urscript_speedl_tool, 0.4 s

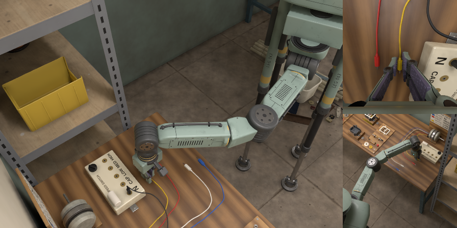R -120 1021 582, -6 100 6, -73 0 -69, 11. Camera 1042, -3 77 64, 100 4 0

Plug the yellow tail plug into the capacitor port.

speedl(in_tool([-0.003, 0.001, -0.041, -0.09, 0.11, 0.12]), a=5)
rq_move(255)
